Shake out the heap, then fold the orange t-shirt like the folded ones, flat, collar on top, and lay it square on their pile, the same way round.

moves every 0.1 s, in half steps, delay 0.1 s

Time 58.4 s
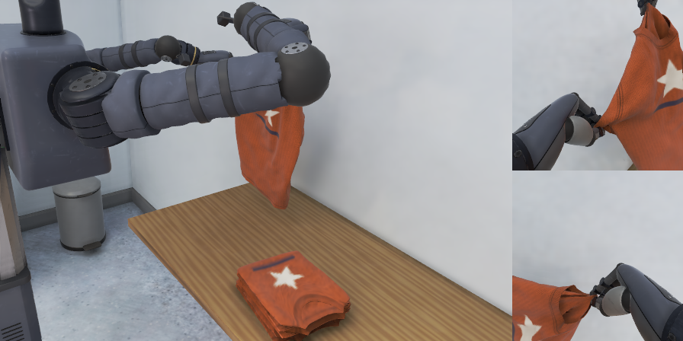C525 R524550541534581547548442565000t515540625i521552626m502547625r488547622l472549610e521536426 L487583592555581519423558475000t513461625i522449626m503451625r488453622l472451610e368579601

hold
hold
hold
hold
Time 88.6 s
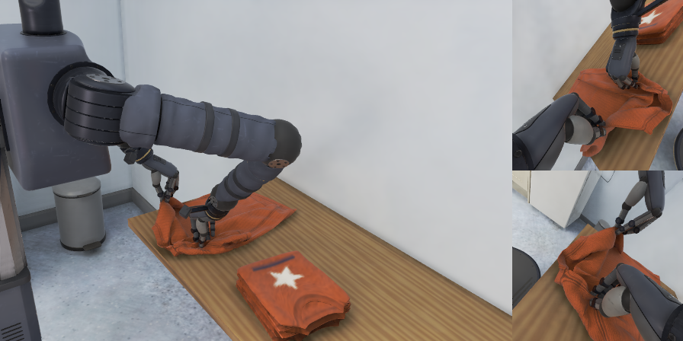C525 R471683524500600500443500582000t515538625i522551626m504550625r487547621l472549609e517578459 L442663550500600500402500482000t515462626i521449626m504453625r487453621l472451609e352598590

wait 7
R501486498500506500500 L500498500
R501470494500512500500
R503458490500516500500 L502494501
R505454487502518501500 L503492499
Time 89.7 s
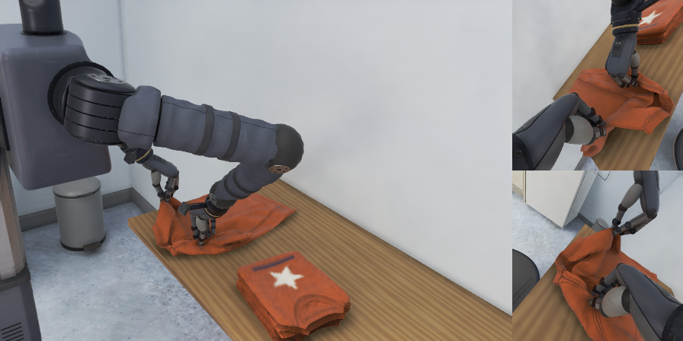C525 R471679523500600500448500586000t515538625i522551626m504550625r487547621l472549609e518580450 L442662550500600500402500482000t515462626i521449626m504453625r487453621l472451609e352598590

R506456485502522501500 L502492501501498498500
R508462482504526500500 L500492500
R510466474504528500500 L499492502500498496500
R514470467504528500500 L501490503501498494500
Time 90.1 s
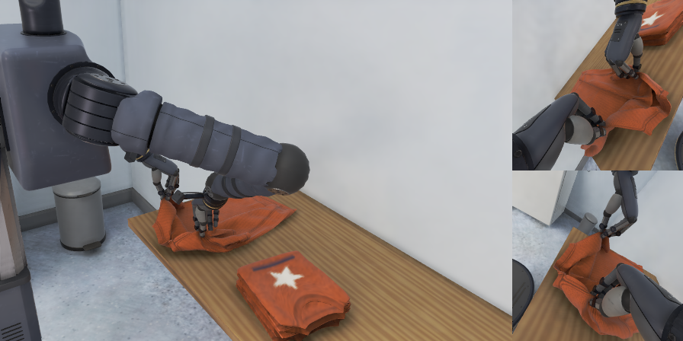C525 R473669520500600502464498593000t515539625i522551626m504550625r487547621l472549609e519585434 L442661550502600500402502481000t515462626i521449626m504453625r487453621l472451609e351597590

R517472466506526501500 L501488503501496494500
R519474465506528501500 L501488503
R519474465503528502500t505535483 L501488503502498497500
R520474468503528502500 L503486504503498495500
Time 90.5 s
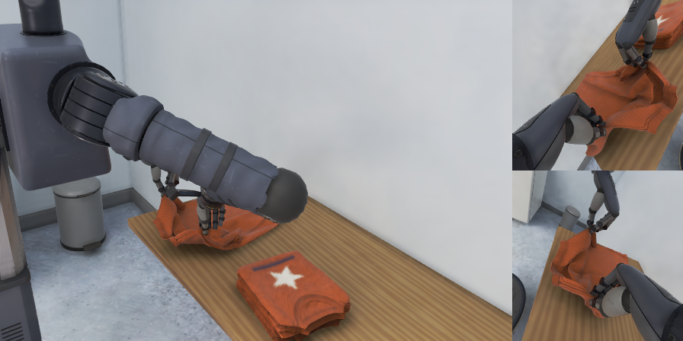C525 R477663512500600506484494599000t514539625i522551626m504550625r487547621l472549609e516588418 L443658551505600501402505479000t515462626i521449626m504453625r487453621l472451609e350597590

R521470475504526500500 L502484505501496494500
R521468479507526499500 L503482506501496494500
R520464484507524499500 L507478508501496494500
R520462488510522499500 L510474510502496492500
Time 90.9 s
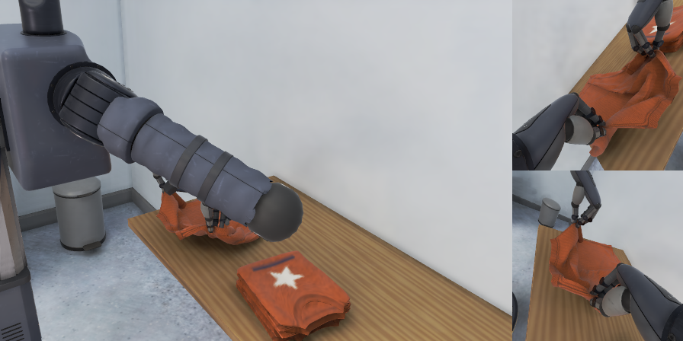C525 R481657507501599510504490599000t514539625i522552626m504551626r487547621l472549609e513588407 L444654552510599503403510477000t515462626i521449626m504453625r487453621l472451609e349596590

R522460494510522499500 L513468514503494490500
R523458497510522499500e496490479 L516464516503494490500
R525454500508522498500 L521460516503496490500
R525452505509522496500 L526456519503496490500
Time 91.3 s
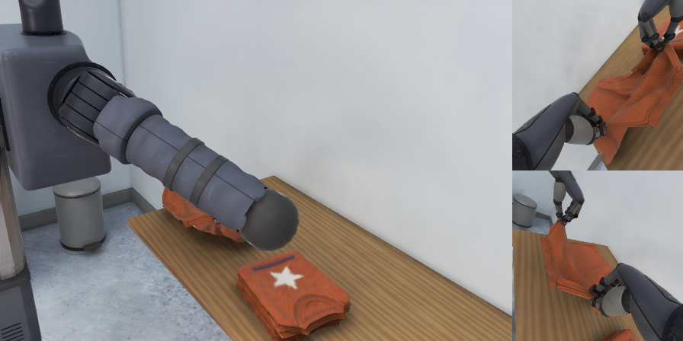C525 R486648506504598517520483596000t514539625i522552626m504551626r487547621l472549609e512586402 L447647555516599505405517473000t515462626i521449626m504453625r487453621l472451609e349594591

R526450507511522497500 L527452522503494490500
R525450509510520499500 L529450523503494490500
R522458510507518499500 L524458518502496492500
R516470509505512498500 L518468512501498494500
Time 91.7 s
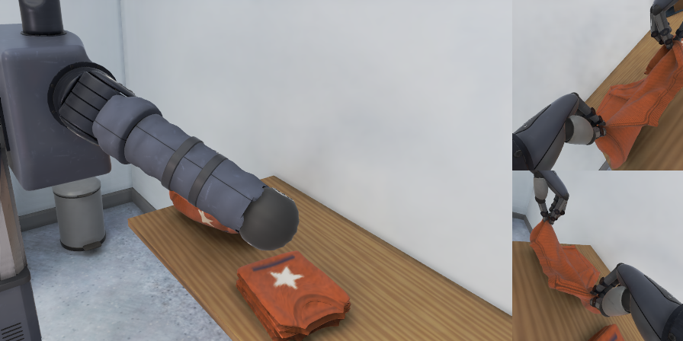C525 R492637508509597523535476591000t514539625i522552626m504551626r487547621l472549609e512585401 L453637560523597508408525470000t515462626i521449626m504453625r487453621l472451609e351593593

R508484507503506499500 L508484507
L503494504
hold
hold
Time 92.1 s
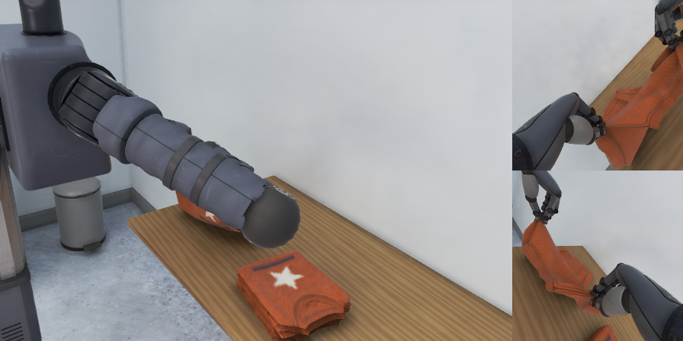C525 R494634509510597524539474589000t514539625i522552626m504551626r487547621l472549609e512585402 L455634561525597508408526470000t515462626i521449626m504453625r487453621l472451609e351592593

hold
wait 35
R509484505504504497500 L507484504501498498500e506492506
R517468510505506496500 L515466511503496495500e511488509
R529452514507508495500 L523452517503496490500
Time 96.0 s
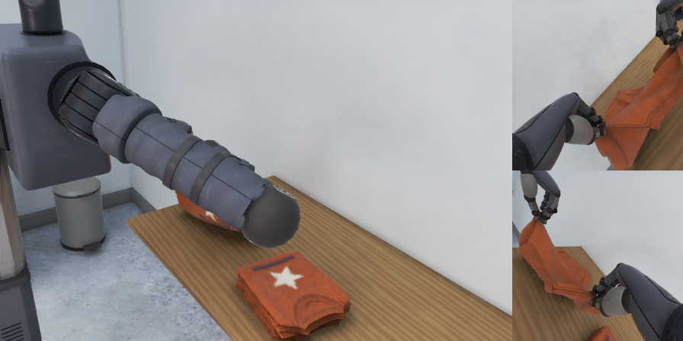C525 R495631510512596526540472587000t514539625i522552626m504551626r487547621l472549609e513584402 L457630563526596510409528469000t515462626i521449626m504453625r487453621l472451609e353591594

R534444517510510494500 L527444522503496490500
R535438519510510494500 L529438523504494489500
R533438518510512494500e512482511 L529438523504494489500
R533438518510512494500e513478514 L529438523504494489500
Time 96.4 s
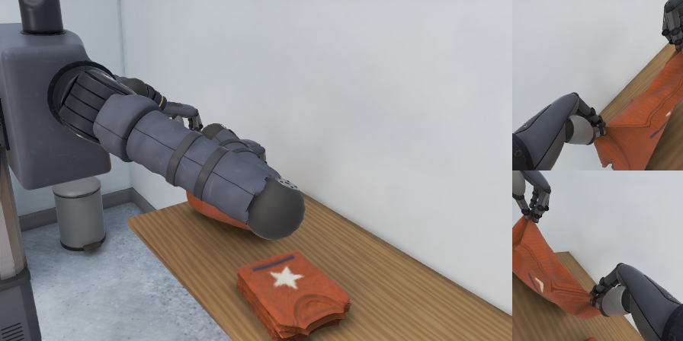C525 R503618514518593531545464581000t514540625i522552626m504551626r487547621l472549609e515580404 L463618567534593513413536466000t515462626i521449626m504453625r487453621l472451609e356589596

R533438518510510494500 L529438523506494490500
R533438518510510494500 L527438522506496490500
R533438518510512494500 L527438522504496489500
R530436519510510494500 L527436522504494489500
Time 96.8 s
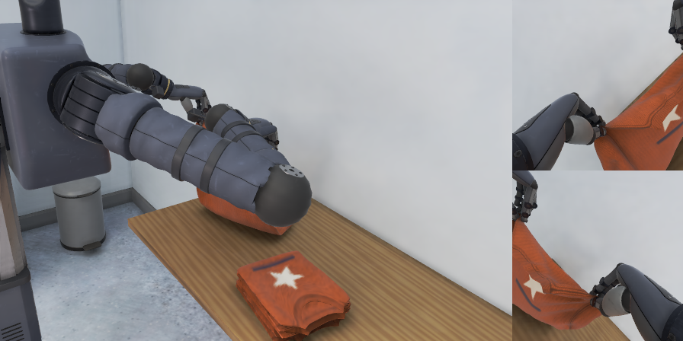C525 R510604518525590536550456575000t514540625i522552626m504551626r487547621l472549609e517577407 L469604572540590518418544464000t515462626i521449626m504453625r487453621l472451609e361587598

R530436519510510494500 L528436520506494490500e531484510
R530436519508510493500 L528436520505494491500
R531436518508508493500 L528436520505494491500
R529436518508506493500e510476519 L526436519505494491500
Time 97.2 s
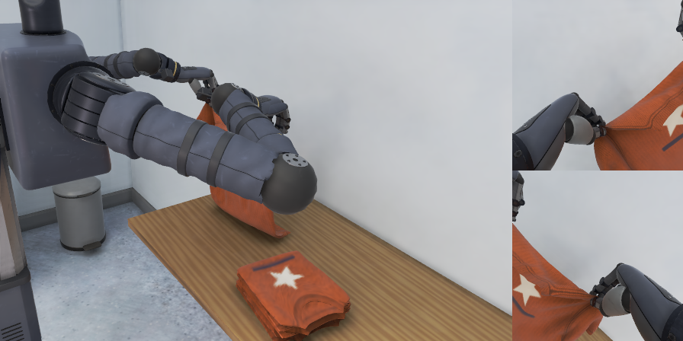C525 R517590523531586540552449568000t514540625i522552626m504551626r487547621l472549609e519574411 L476590577546586523423551463000t515462626i521449626m504453625r487453621l472451609e368583599

R527434517508508493500e511474522 L526436519505494491500
R527434517507508495500 L525434521505494491500
R526436519507508495500 L525434521505494491500
R526434519507508492500 L526434519503494490500
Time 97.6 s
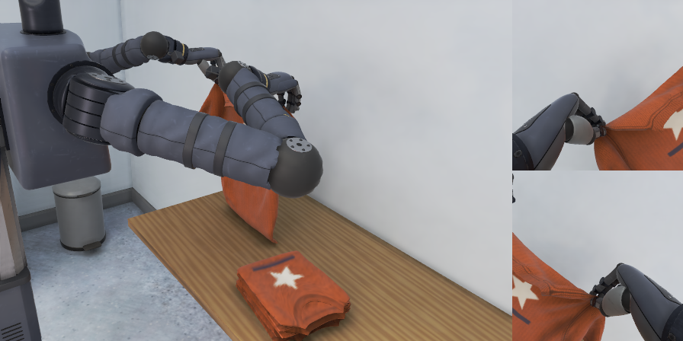C525 R524576527537582543554443562000t514540625i522552626m504551626r487547621l472549609e521569416 L481576582550582527428557461000t515462626i521449626m504453625r487453621l472451609e376580600

R527436517507508492500 L526436519505494491500
R522448514507506495500 L521448516504496493500
R513464510505504496500 L513462510503498495500
R507480504 L507480504502498497500e511488501
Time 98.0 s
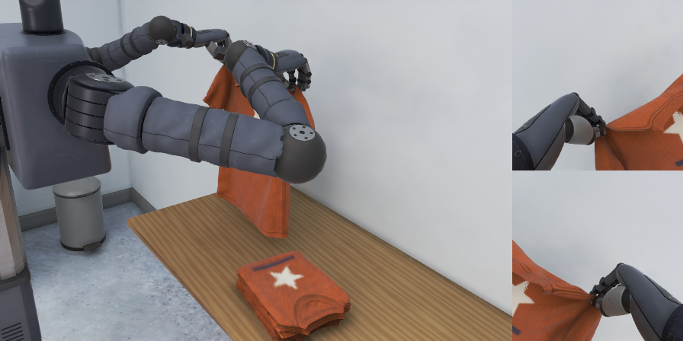C525 R529565530542579545554439557000t514540625i522552626m504551626r487547621l472549609e522566421 L486565585553579531432561460000t515462626i521449626m504453625r487453621l472451609e382576601

Re501492503
R498498499
hold
hold
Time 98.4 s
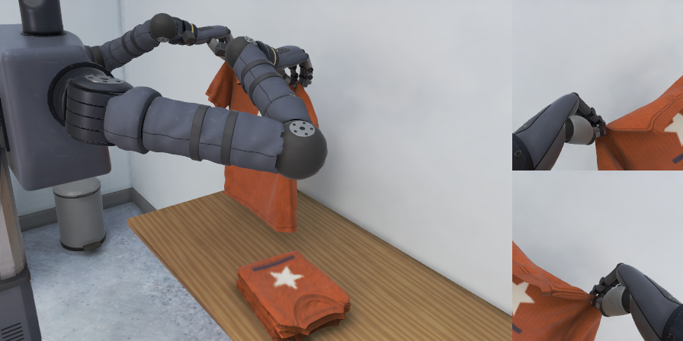C525 R529564530543579545554438557000t514540625i522552626m504551626r487547621l472549609e523565421 L487564585553579532432562460000t515462626i521449626m504453625r487453621l472451609e383576601

hold
hold
R522452519 L522452519
R535422528 L535422528
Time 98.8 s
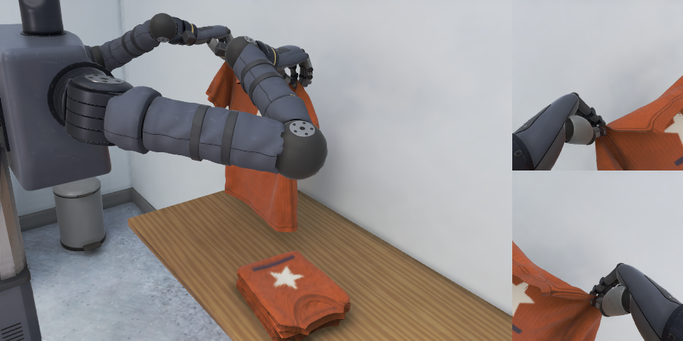C525 R530560531543579545554438557000t514540625i522552626m504551626r487547621l472549609e523563423 L488560587553579532432562460000t515462626i521449626m504453625r487453621l472451609e385574601

R495504497e500496496 L496502495e492496502
R452592462 L452592462
R484522487 L482522488
R534418526 L533418527
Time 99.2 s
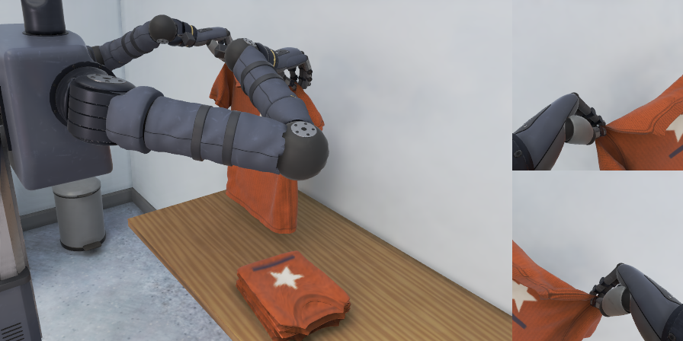C525 R528563530543578545554438557000t514540625i522552626m504551626r487547621l472549609e523565421 L486564585553578532433562460000t515462626i521449626m504454625r487453621l472451609e382576601

R513480510e501486510 L513478510
R467584473e493532464 L468584471
R489524491e498512492 L490522490
R531416526e508464532 L531416526
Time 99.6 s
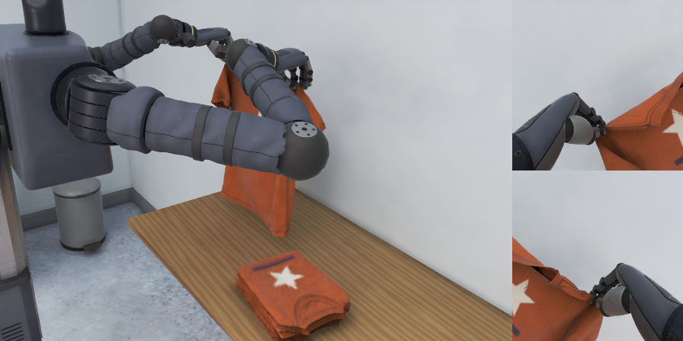C525 R529564530543578545554438557000t514540625i522552626m504551626r487547621l472549609e523565421 L487564585553579532432562460000t515462626i521449626m504454625r487453621l472451609e383576601

R508476507e501484510 L505476507
R460590469499500502500e492540461 L460590469
R466572474 L469572474
R500490500 L503492499
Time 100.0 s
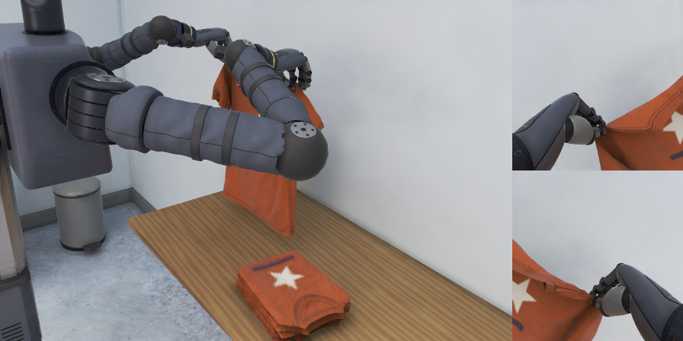C525 R527568529543579545554438557000t514540625i522552626m504551626r487547621l472549609e522566419 L485568584553578532432562460000t515462626i521449626m504454625r487453621l472451609e380578601

R515470511 L515468511
R511490509
hold
hold
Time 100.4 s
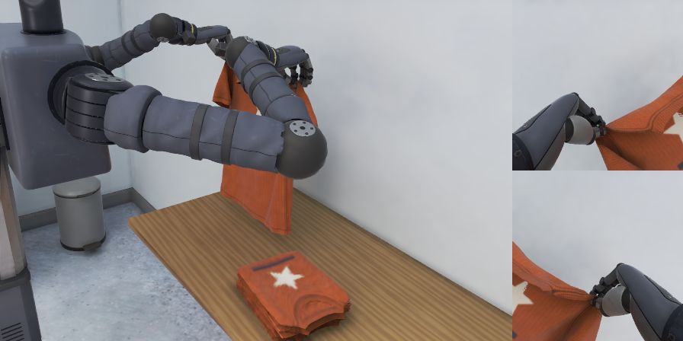C525 R529564530542579545554438557000t514540625i522552626m504551626r487547621l472549609e522565421 L487564585553579532432562460000t515462626i521449626m504454625r487453621l472451609e383576601

hold
hold
R498500499
L500500500
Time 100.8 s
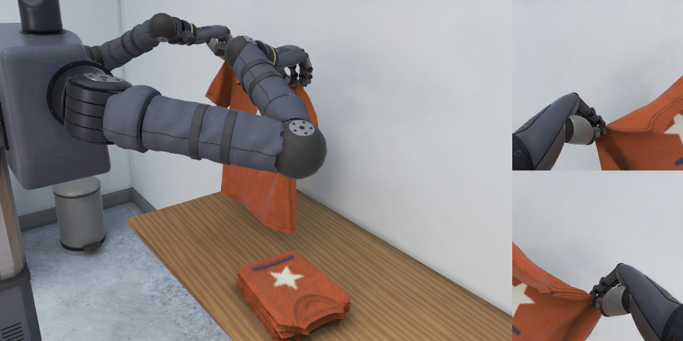C525 R529564530543579545554438557000t514540625i522552626m504551626r487547621l472549609e522564421 L486564585553578532432562460000t515462626i521449626m504454625r487453621l472451609e383576601

R498500499
hold
hold
hold
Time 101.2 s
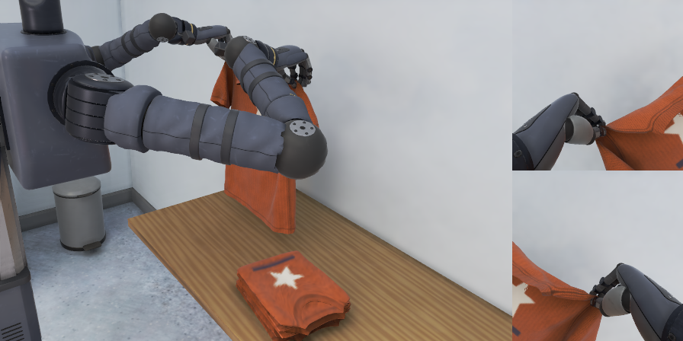C525 R528564530543579545554438557000t514540625i522552626m504551626r487547621l472549609e522564421 L486564585553578532432562460000t515462626i521449626m504454625r487453621l472451609e382576601

hold
hold
hold
hold
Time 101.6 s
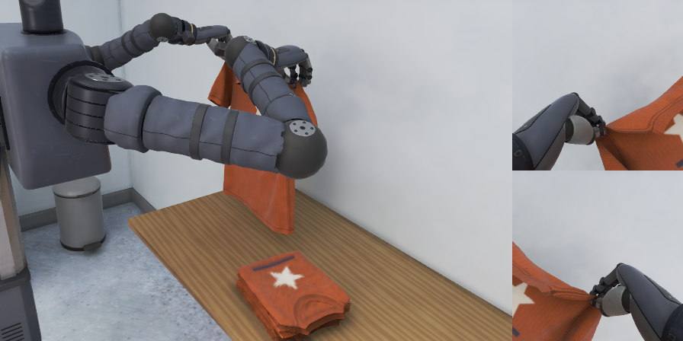C525 R528564530542579545554438557000t514540625i522552626m504551626r487547621l472549609e522564421 L486564585553578532432562460000t515462626i521449626m504454625r487453621l472451609e382576601

hold
hold
hold
hold
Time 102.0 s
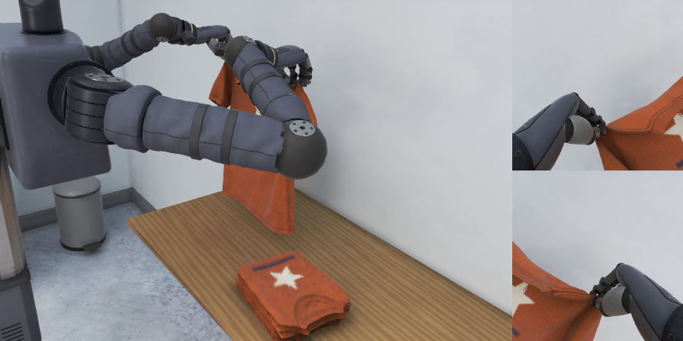C525 R528564530543579545554438557000t514540625i522552626m504551626r487547621l472549609e522564421 L486564585553578532432562460000t515462626i521449626m504454625r487453621l472451609e382576601

hold
hold
hold
hold
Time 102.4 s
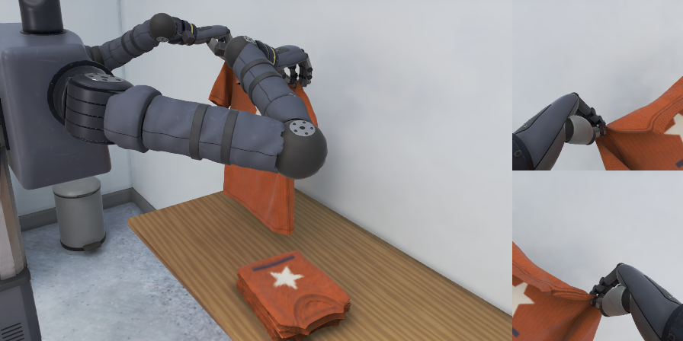C525 R528564530543579545554438557000t514540625i522552626m504551626r487547621l472549609e522564421 L486564585553578532432562460000t515462626i521449626m504454625r487453621l472451609e382576601

hold
hold
hold
hold
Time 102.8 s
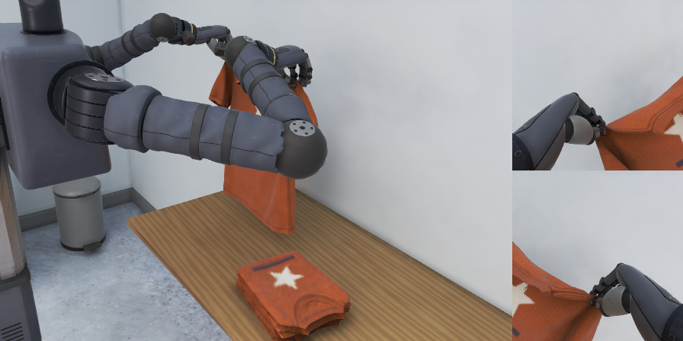C525 R528564530543579545554438557000t514540625i522552626m504551626r487547621l472549609e522564421 L486564585553578532432562460000t515462626i521449626m504454625r487453621l472451609e382576601

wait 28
R508500511 L508500511500504500500
R517502523503498499500 L514502524500508500500
R524504534503496499500 L522504538501512498500
R530506540502494497500 L528506545501514498500
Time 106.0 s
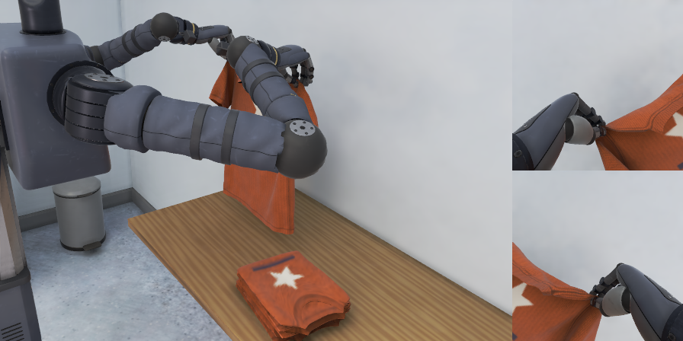C525 R531564533542578546553438557000t514540625i522552626m504551626r487547621l472549609e523566424 L489564588555578530431562463000t515462626i521449626m504454625r487453621l472451609e380576601

R533506544502494497500 L529506546499516497500
R531506543504496497500e502502526 L529504546499516497500
R532504541504496497500 L528504545501516498500e491488504
R532502541504494497500 L528504545502516497500
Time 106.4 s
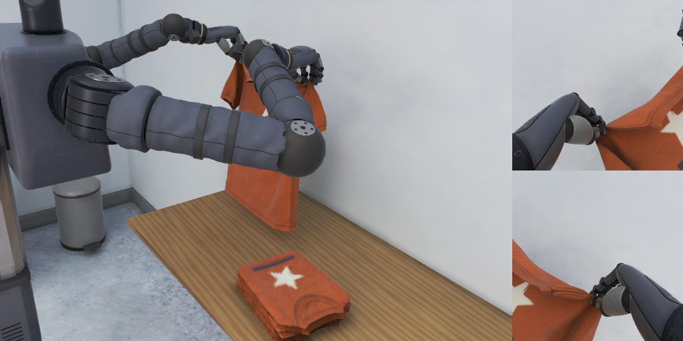C525 R538566543542577549550436558000t514540625i522552626m504551626r487547621l472549609e523566429 L495565598558578523428563471000t515462626i521449626m504454625r487453621l472451609e378575602

R532504541504494497500 L529504546502514497500
R531506543504496497500 L530504544499514497500
R531506543504496497500 L530504544499516497500
R531504543504494497500 L529504546501516498500
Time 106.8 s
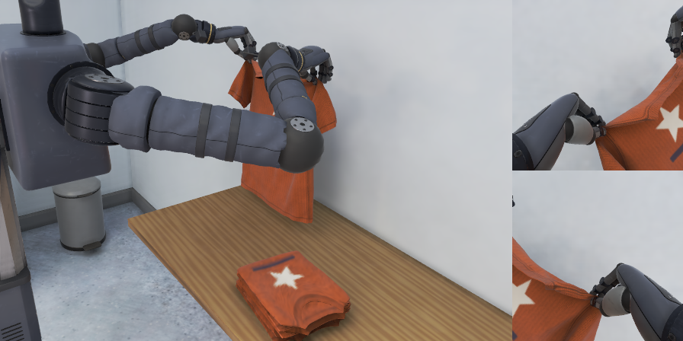C525 R545566552541575552547434559000t514540625i522552626m504551626r487547621l472549609e523568435 L502566607562577516426564480000t515462626i521449626m504454625r487453621l472451609e379573602

R531504543504494497500 L529504546502516497500
R532504541504496497500e498498529 L528504545502514497500
R532504541504496497500 L529506546501514498500
R531502543504496497500 L529504546501516498500
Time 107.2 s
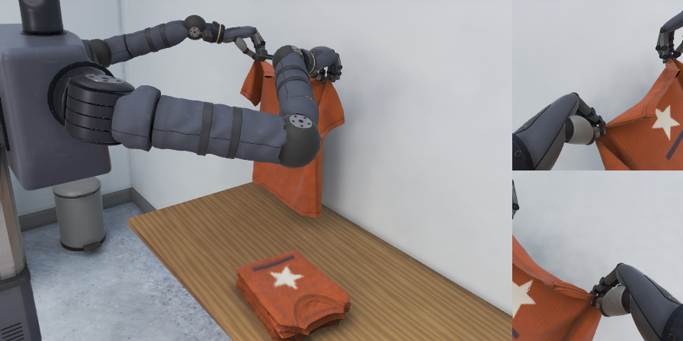C525 R552568561540573555543432559000t514540625i522552626m504551626r487547621l472549609e522568442 L509567617565576510425565489000t515462626i521449626m504454625r487453621l472451609e385570602

R532506541504496497500 L529504546501516498500
R530506540504494497500 L529502543502514497500
R525504532504496497500 L524504534501512498500
R517500523504498497500 L517502523501508498500
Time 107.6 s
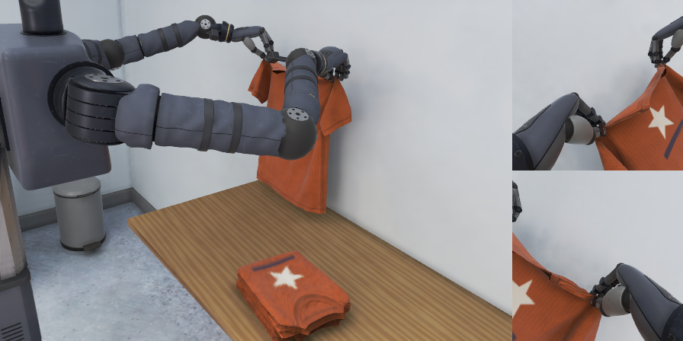C525 R559569571539571558540430559000t514540625i522552626m504551626r487547621l472549609e521568450 L515568627567575502425567497000t515462626i521449626m504454625r487453621l472451609e396571599

R509498509 L508498511501504498500
L501498503
hold
R498500499
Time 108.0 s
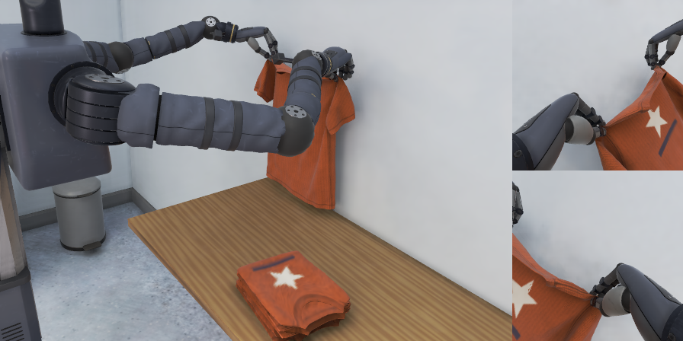C525 R560569573539570559539429559000t514540625i522552626m504551626r487547621l472549609e521568451 L517569629567574501426567499000t515462626i521449626m504454625r487453621l472451609e398571598

hold
hold
R502500501 L500500500
R502500501 L502500501
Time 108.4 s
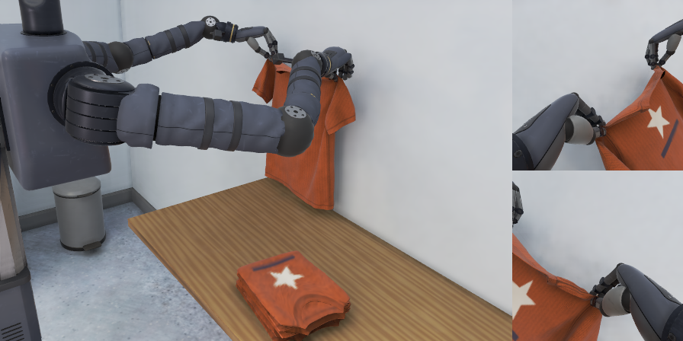C525 R561569573539570559539429558000t514540625i522552626m504551626r487547621l472549609e521568452 L517569629567574501426567499000t515462626i521449626m504454625r487453621l472451609e398571598

hold
R500500500
hold
hold
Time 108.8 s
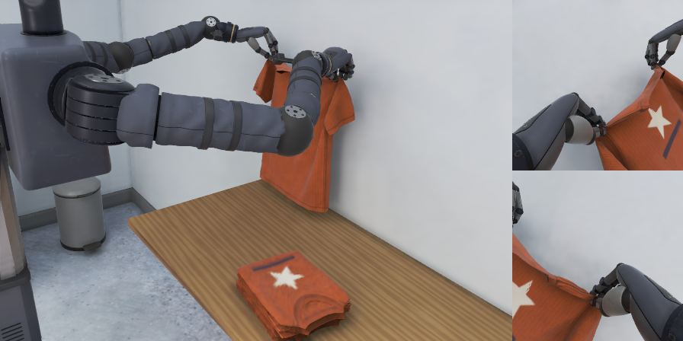C525 R561569573539570559539429558000t514540625i522552626m504551626r487547621l472549609e521568452 L517569629567574501426567499000t515462626i521449626m504454625r487453621l472451609e399571598

hold
hold
hold
hold
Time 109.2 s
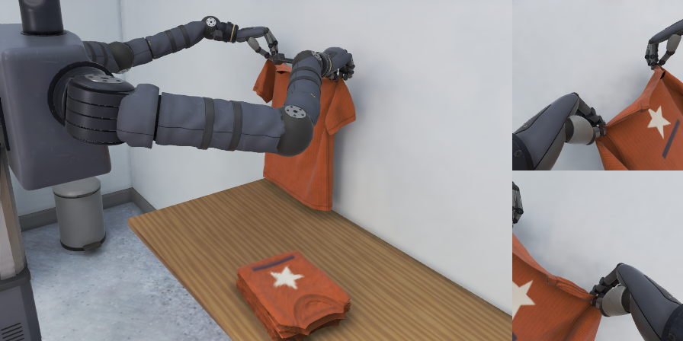C525 R561569573539570559539429558000t514540625i522552626m504551626r487547621l472549609e521568452 L517569629567574501426567499000t515462626i521449626m504454625r487453621l472451609e399571598

hold
hold
hold
hold
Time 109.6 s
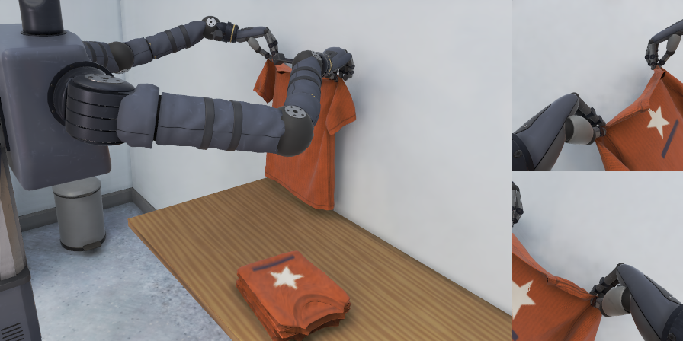C525 R561569573539570559539429558000t514540625i522552626m504551626r487547621l472549609e521568452 L517569629567574501426567499000t515462626i521449626m504454625r487453621l472451609e399571598

hold
hold
hold
hold
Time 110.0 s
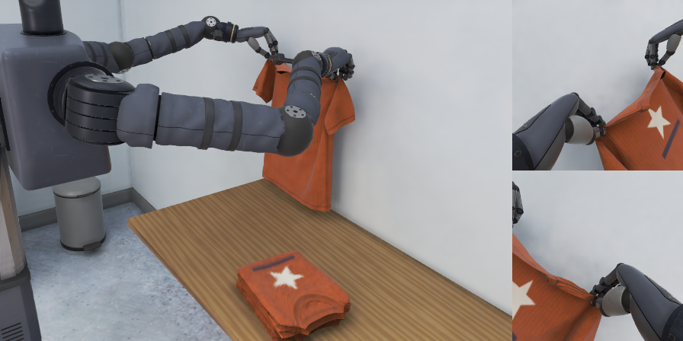C525 R561569573539570559539429558000t514540625i522552626m504551626r487547621l472549609e521568452 L517569629567574501426567499000t515462626i521449626m504454625r487453621l472451609e399571598

hold
hold
hold
hold
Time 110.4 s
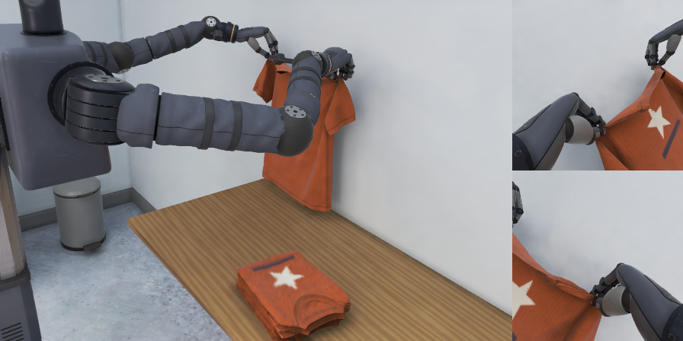C525 R561569573539570559539429558000t514540625i522552626m504551626r487547621l472549609e521568452 L517569629567574501426567499000t515462626i521449626m504454625r487453621l472451609e399571598

hold
hold
hold
hold
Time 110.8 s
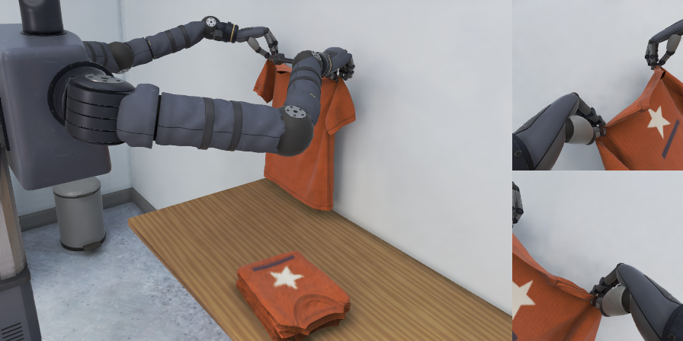C525 R561569573539570559539429558000t514540625i522552626m504551626r487547621l472549609e521568452 L517569629567574501426567499000t515462626i521449626m504454625r487453621l472451609e399571598

hold
R497514498497500501500 L497514498
R493530496496500503500 L494530494501500503500e487510502
R489544491496498503500 L489544491500500504500e484514505
R486548488496498503500 L485548489499500506500e477516503
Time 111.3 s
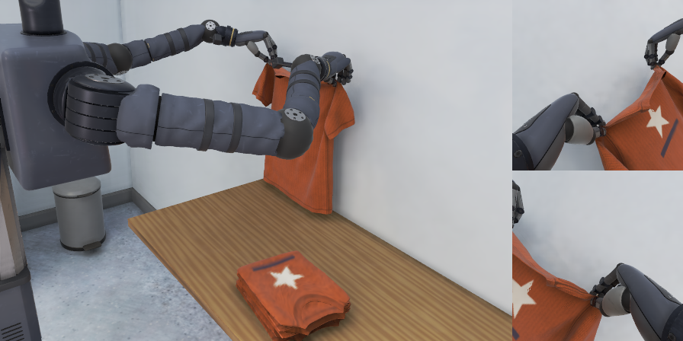C525 R559575572538572558540431560000t514540625i522552626m504551626r487547621l472549609e520571451 L516574628566575501425566499000t515462626i521449626m504454625r487453621l472451609e396573598

R484550484495498504500 L481550485501502507500e475518504
R479546484494496503500 L478544481501502507500
R475544479494496503500e502510476 L475544479499502506500
R471540477494496503500 L471540477500502504500
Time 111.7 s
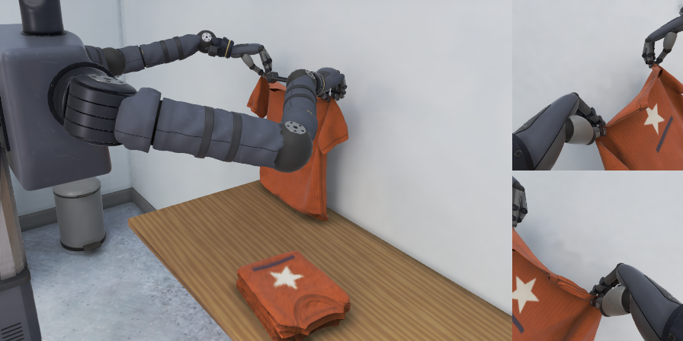C525 R555585569535575556540434564000t514540625i522552626m504551626r487547621l472549609e521575446 L511585625562579500421562500000t515462626i521449626m504454625r487453621l472451609e390577599

R468538475494494503500 L469540474500502504500
R465538472495494504500 L465538472501500507500
R464536471495496504500 L464536471501500507500
R463536468494496503500 L462536470499502506500
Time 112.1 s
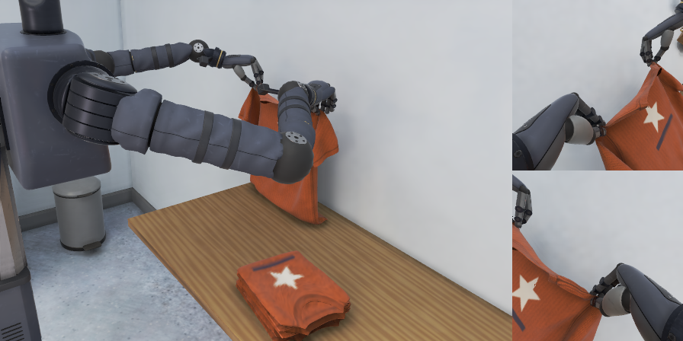C525 R548594563531578554539438568000t514540625i522552626m504551626r487547621l472549609e520578440 L504593619558581500419558500000t515462626i521449626m504454625r487453621l472451609e381579600

R460536469494494503500 L461536467499502506500
R460536469494494503500 L460534469500502504500
R461536467494496503500 L461536467500502504500
R460534469494496503500e499508470 L461536467501502507500e458494502
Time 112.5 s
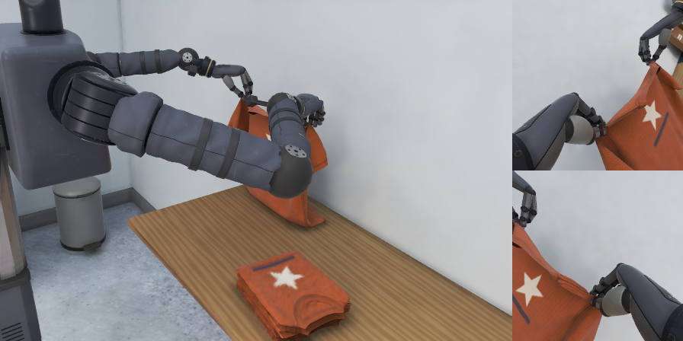C525 R539602556528581551538442572000t514540625i522552626m504551626r487547621l472549609e520582433 L496601612555583499417555501000t515462626i521449626m504454625r487453621l472451609e371580600

R460536469494494503500e499506470 L461536467501502507500
R462534470495494504500e496508470 L460534469499502506500
R464536471494496503500e495510472 L462536470499502506500
R464538471494496503500e495510476 L464536471501502507500
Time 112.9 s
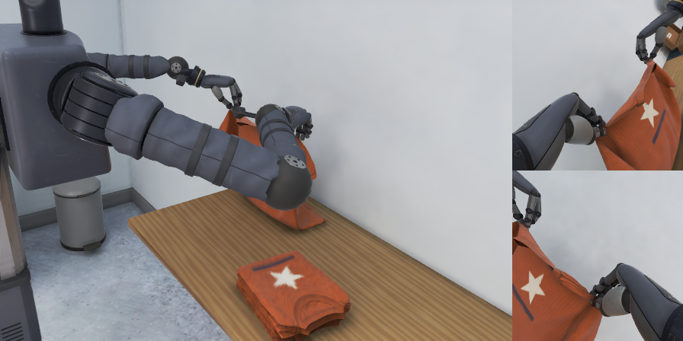C525 R531609549524584549537446576000t514540625i522552626m504551626r487547621l472549609e519584427 L487609605551586499414551502000t515462626i521449626m504454625r487453621l472451609e363579600

R465538472494496503500 L465538472501502507500
R467538473491494504500 L465538472500502509500
R467538473491494504500 L468538471500502509500
R464538473491496504500 L467538473500502509500
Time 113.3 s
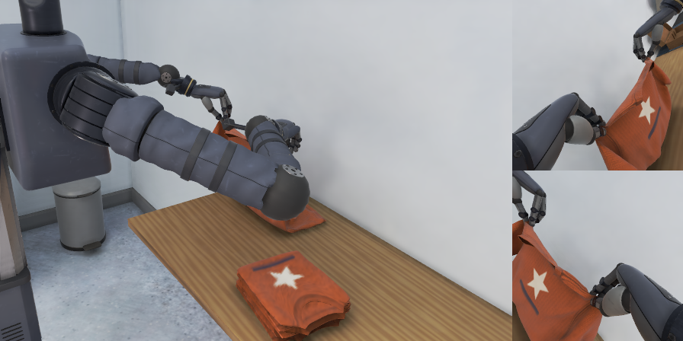C525 R523618543520587545535451580000t514540625i522552626m504551626r487547621l472549609e518586422 L479618599546589499411546503000t515462626i521449626m504454625r487453621l472451609e357579599

R464538473491496504500 L465538472500500509500
R464538473489494503500 L465538472500500509500
R467538473489494503500 L466538470500502509500
R467538473491494504500 L465538472501502510500
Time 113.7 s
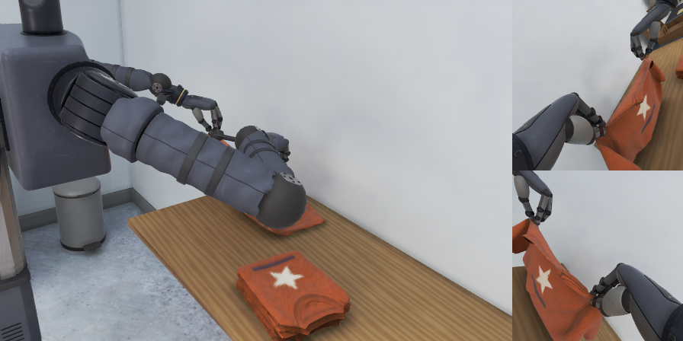C525 R515626537516591539533458584000t514540625i522552626m504551626r487547621l472549609e516588419 L472626593540591498409540504000t515462626i521449626m504454625r487453621l472451609e352580598

R467538473491496504500 L467538473501502510500
R464536473491496504500e497502489 L467538473501502507500
R464538473491494504500 L465538472500502509500
R466536474491494504500 L465538472500502509500
